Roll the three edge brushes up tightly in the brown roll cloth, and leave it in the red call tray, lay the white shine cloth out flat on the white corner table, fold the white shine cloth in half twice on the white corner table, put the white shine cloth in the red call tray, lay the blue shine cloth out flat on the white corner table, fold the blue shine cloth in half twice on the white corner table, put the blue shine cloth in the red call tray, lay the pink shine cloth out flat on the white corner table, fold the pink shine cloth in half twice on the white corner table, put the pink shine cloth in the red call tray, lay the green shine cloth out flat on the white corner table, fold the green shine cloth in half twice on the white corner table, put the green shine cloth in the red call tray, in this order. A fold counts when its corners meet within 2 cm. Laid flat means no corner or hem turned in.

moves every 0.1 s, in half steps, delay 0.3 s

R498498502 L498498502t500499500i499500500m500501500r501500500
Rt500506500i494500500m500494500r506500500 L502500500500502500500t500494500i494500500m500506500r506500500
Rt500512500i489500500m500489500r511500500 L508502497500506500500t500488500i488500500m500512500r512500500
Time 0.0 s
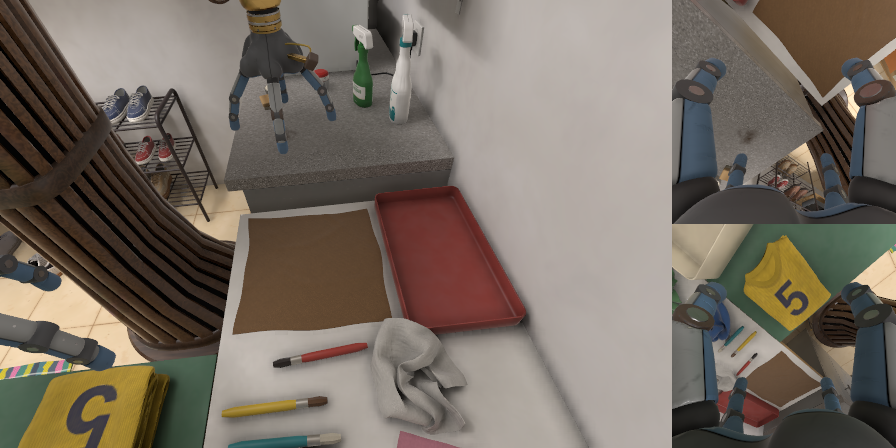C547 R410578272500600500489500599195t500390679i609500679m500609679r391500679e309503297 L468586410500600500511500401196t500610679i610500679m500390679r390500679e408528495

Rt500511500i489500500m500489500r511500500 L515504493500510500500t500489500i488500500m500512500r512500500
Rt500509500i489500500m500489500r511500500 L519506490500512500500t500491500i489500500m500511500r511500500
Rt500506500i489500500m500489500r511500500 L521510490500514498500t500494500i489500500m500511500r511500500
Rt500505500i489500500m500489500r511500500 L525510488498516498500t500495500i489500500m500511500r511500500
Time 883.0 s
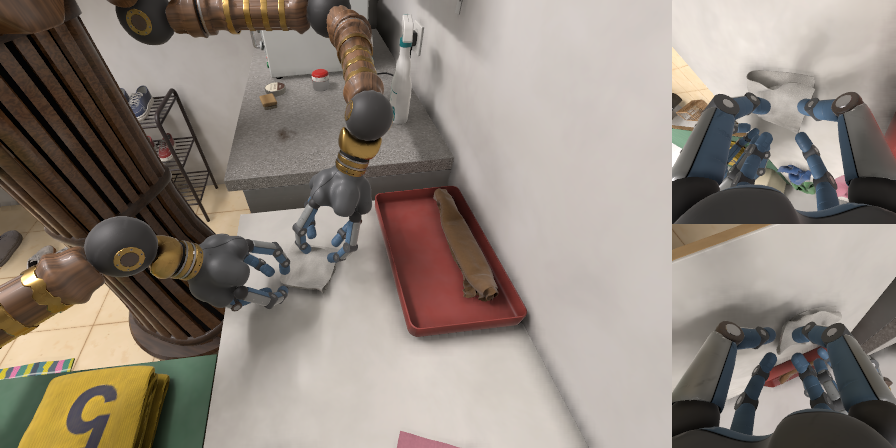C547 R464633333553580530563440549040t500470679i529500679m500530679r471500679e345576248 L489629353464590475573544552060t500540679i539500679m500460679r461500679e494550473

L498514500494498506500
L498514500494500504500e498518500
L500512502496500502500
L500510502498500502500
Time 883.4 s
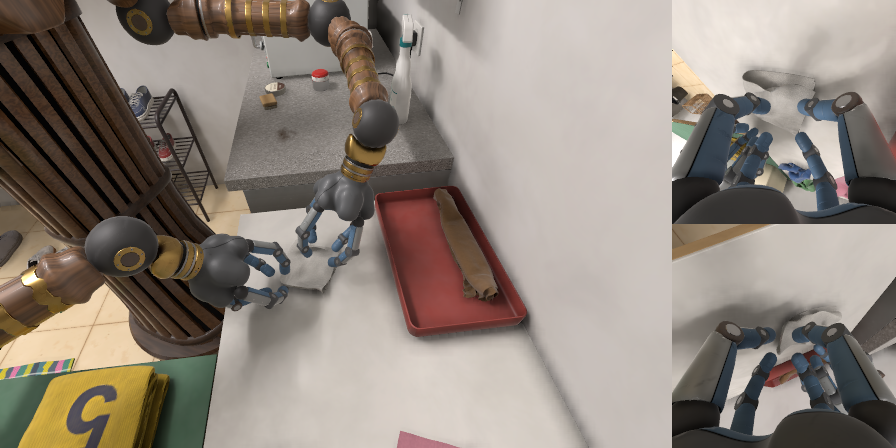C547 R464633333553580530563440549040t500470679i529500679m500530679r471500679e345576248 L489633353460587471570550551060t500540679i539500679m500460679r461500679e493556474

L498508502
L498506502
L498506502
L498504502
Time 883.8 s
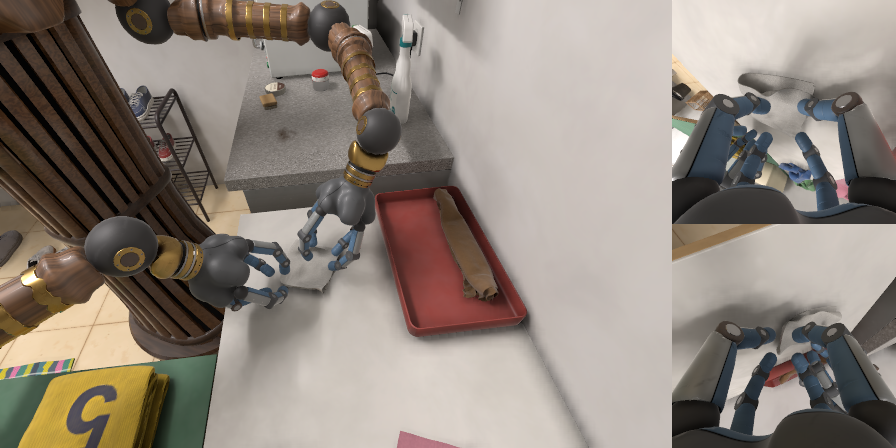C547 R464633333553580530563440549040t500470679i529500679m500530679r471500679e345576248 L489635352458586469569552550060t500540679i539500679m500460679r461500679e493558474

L498502502
L500502502
L500502502
hold
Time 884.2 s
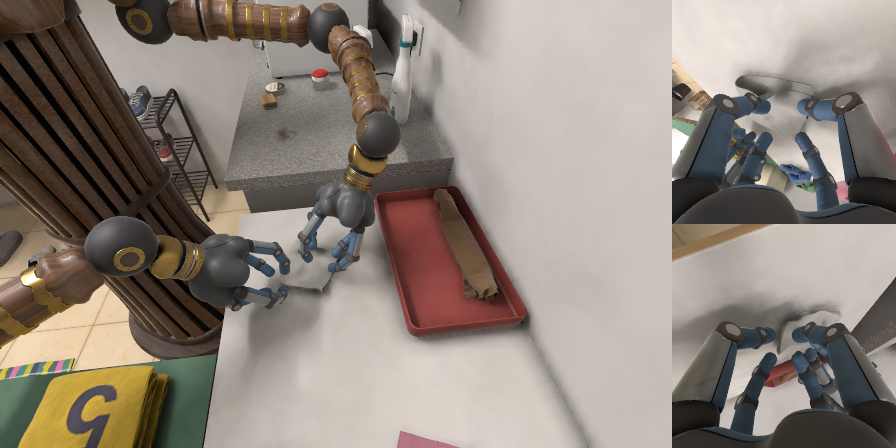C547 R464633333553580530563440549040t500470679i529500679m500530679r471500679e345576248 L489637352458586469570552550060t500540679i539500679m500460679r461500679e493559474

L498500502
hold
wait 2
L498498504
L498500506
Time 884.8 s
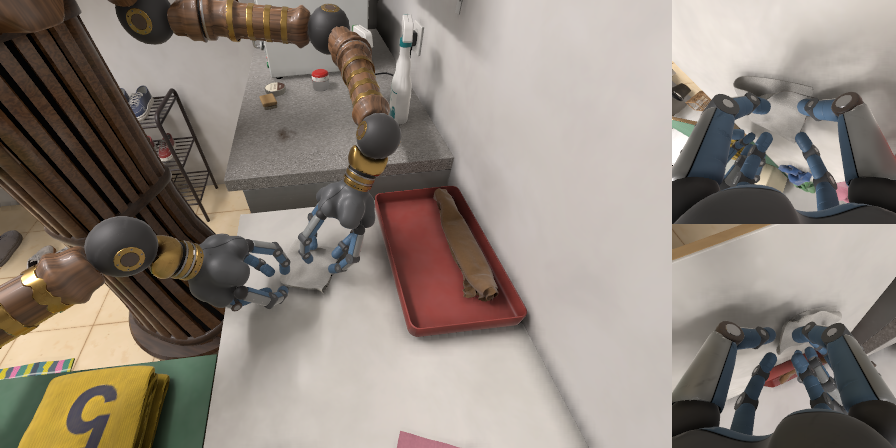C547 R464633333553580530563440549040t500470679i529500679m500530679r471500679e345576248 L489637352458586469570552550060t500540679i539500679m500460679r461500679e493560474

L499500508
L499498510t500500501
L499498510
L499498510t500501501
L499500510
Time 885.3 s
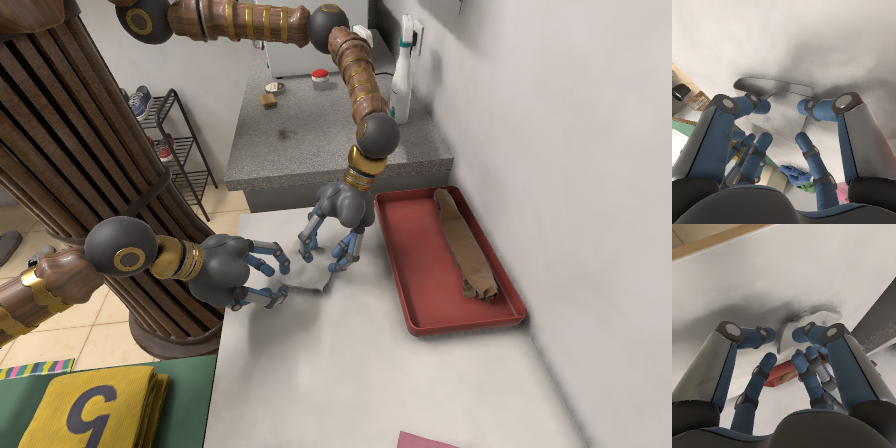C547 R464633333553580530563440549040t500470679i529500679m500530679r471500679e345576248 L489637354458586469570552550060t500539679i539500679m500460679r461500679e493560475

L499500508
L498498506502500500500
L498498506
hold
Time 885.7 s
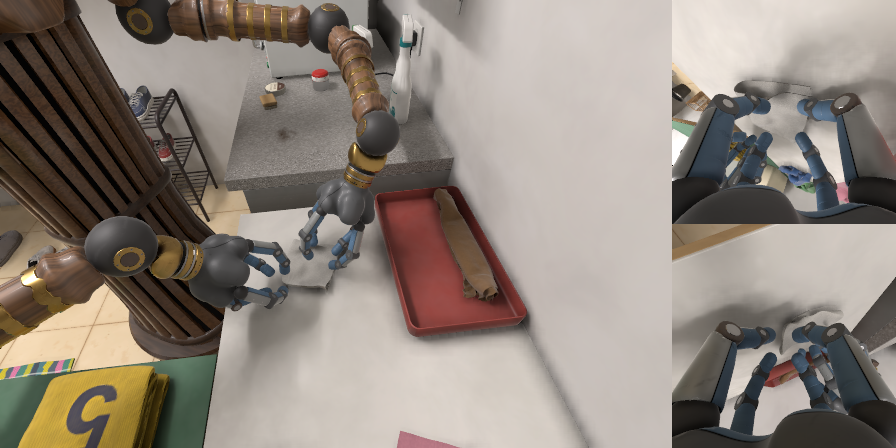C547 R464633333553580530563440549040t500470679i529500679m500530679r471500679e345576248 L489637355458586469570552550059t500539679i539500679m500460679r461500679e493560477

Lt500501500
hold
Lt500502500
hold
L498500502
L500502502498500500500t500501500
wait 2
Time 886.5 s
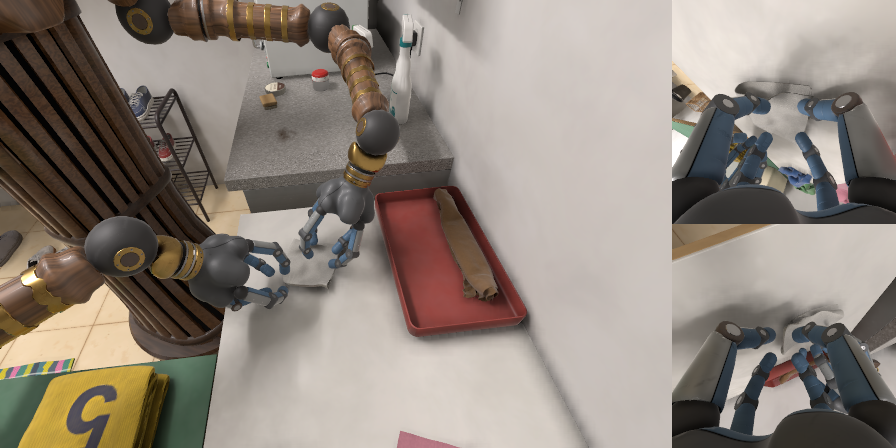C547 R464633333553580530563440549040t500470679i529500679m500530679r471500679e345576248 L489637356458586470570551550060t500540679i539500679m500460679r461500679e493560477

L498500504
hold
L498500506
L499500508
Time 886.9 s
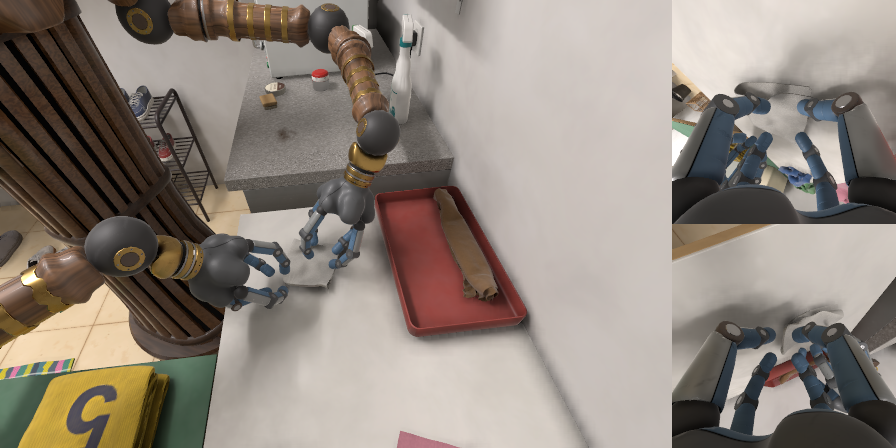C547 R464633333553580530563440549040t500470679i529500679m500530679r471500679e345576248 L489638356458586470570551550059t500539678i539500679m500460679r461500679e493560477

L499500510t500503501
L497500510
L497500510
L499500508
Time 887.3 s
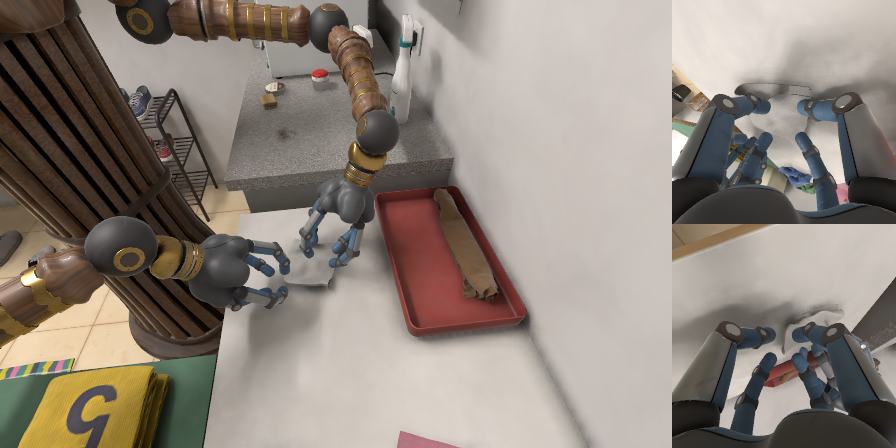C547 R464633333553580530563440549040t500470679i529500679m500530679r471500679e345576248 L489638357459586470570551550059t500539678i539500679m500460679r461500679e493560478

L498500506t500503502e500496500
L496500506t500504502
hold
hold
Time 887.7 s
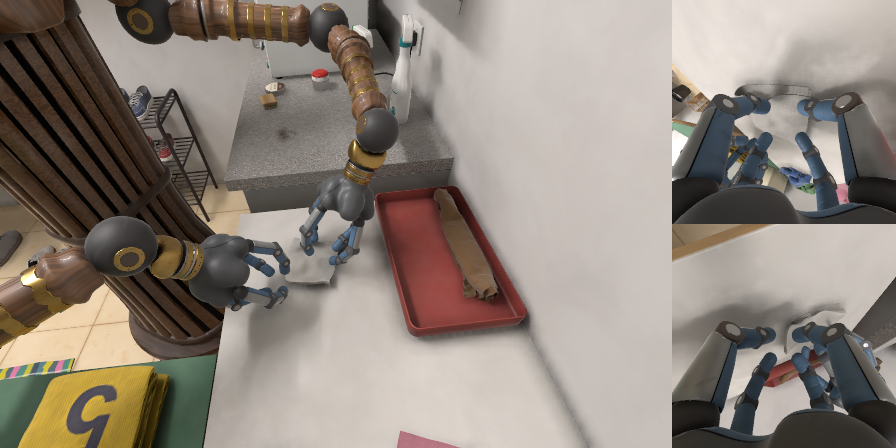C547 R464633333553580530563440549040t500470679i529500679m500530679r471500679e345575248 L489638358459586469570552550059t500539678i539500679m500460679r461500679e493560480

hold
L498496502t500503502i499500500m500501500r501500500
L498490502
L498486502t500502501
L500484502
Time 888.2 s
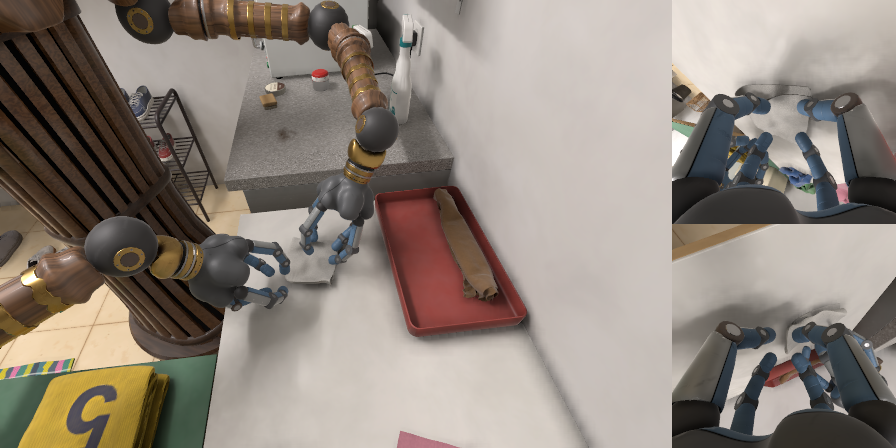C547 R464633333553580530563440549040t500470679i529500679m500530679r471500679e345575248 L489637358459586470570551550060t500540679i539500679m500460679r461500679e493559480

L502482502498502500500t500498499
L504482504498506500500
L508482505498510500500t500498499
L510480505498514498500
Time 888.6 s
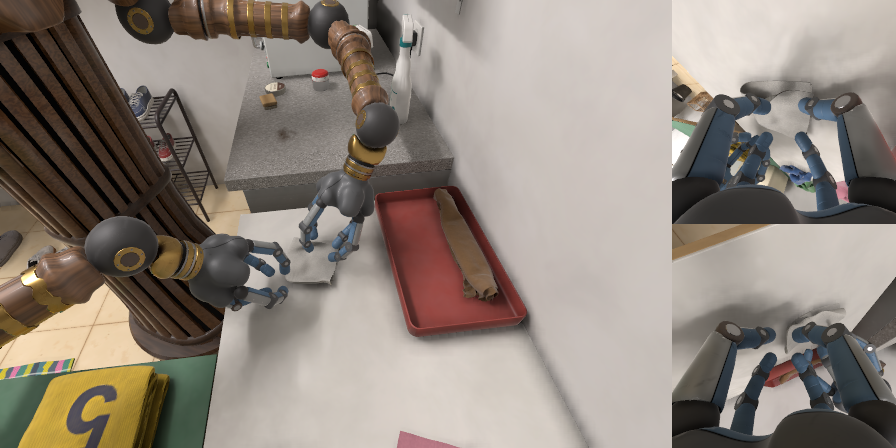C547 R464633333553580530563440549040t500470679i529500679m500530679r471500679e345575248 L489634359458586469570552549061t500541680i539500679m500461679r461500679e493558480

L514480505496518498500
L518480505496522498500e502494476
L521482506496524496500e504492470
L521480506496526496500e502494472
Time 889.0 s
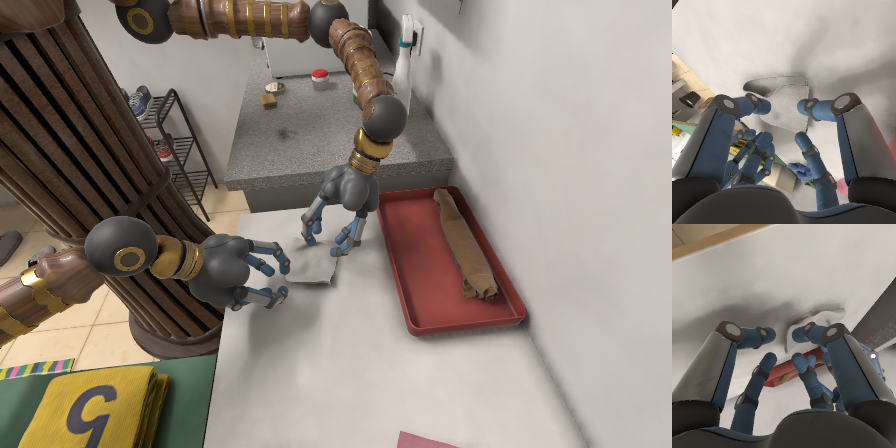C547 R464633333553580530563440549040t500470679i529500679m500530679r471500679e345575248 L492630359456585472575552541059t500539679i539500679m500461679r461500679e493557479

L521480506496526496500e502494470
L523482506494526496500
L523484506494526496500
L519484507496524496500
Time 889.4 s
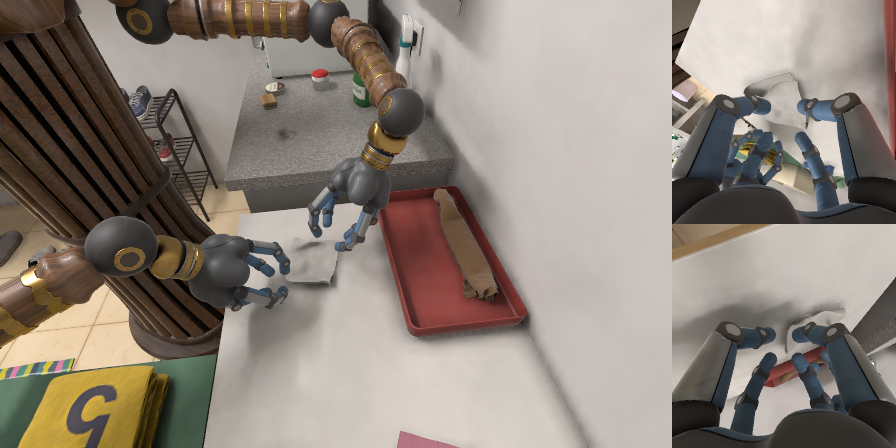C547 R464633333553580530563440549040t500470679i529500679m500530679r471500679e345576248 L497626360453586478583551524059t500539679i539500679m500461679r461500679e493555474

L516486505498520496500
L514488505498518496500
L510490505498514498500
L508492505498510498500
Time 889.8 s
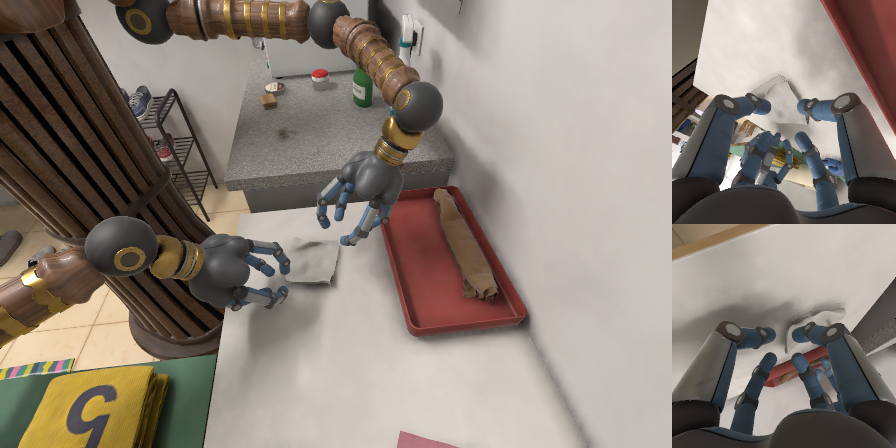C547 R464633333553580530563440549040t500470679i529500679m500530679r471500679e345576248 L501623361452586484586550506059t500539679i539500679m500461679r461500679e494555469

L504494504
hold
hold
hold
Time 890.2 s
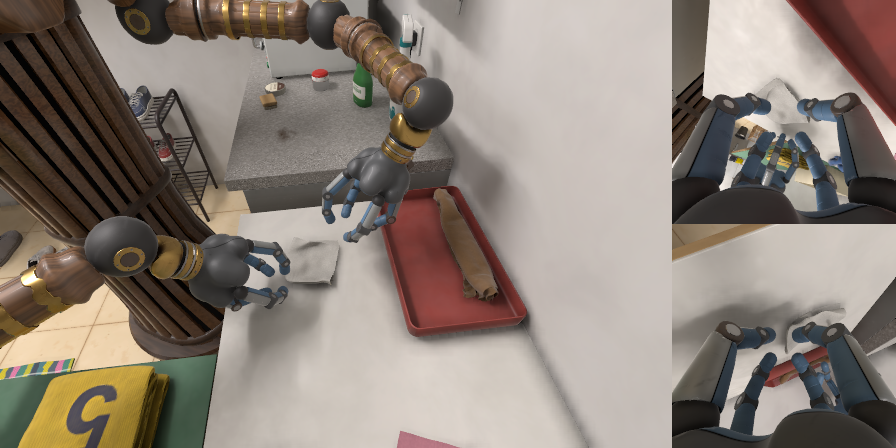C547 R464633333553580530563440549040t500470679i529500679m500530679r471500679e345576248 L504622362451586486587549499059t500539679i539500679m500461679r461500679e494554467

L494504502504496500500t500495500i495500500m500505500r505500500e499496492
L488508503508488501500t500494498i492500497m500508497r508500497e501492490
L482510503514482501500t500498500i497500500m500502500r502500500e500496494
L478512504518478501500t500497499i495500499m500504499r505500499e499500492
L476514504520476500500t500491497i488500496m500511496r512500496e499494492
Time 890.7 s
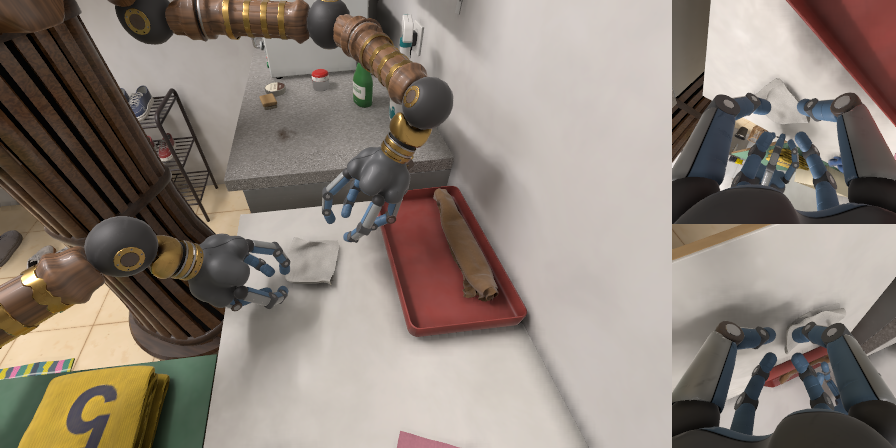C547 R464633333553580530563440549040t500470679i529500679m500530679r471500679e345575248 L503623362452587487587549502054t500537679i536500679m500463679r464500679e494553466

L474516504520474502500t500499500i498500500m500501500r501500500e499490492
L474518504522472502500i504500501m500497501r496500501e499496488
L474516504522472502500m500494503r493500503e499498486
L474518504522472500500t500502501e499498486
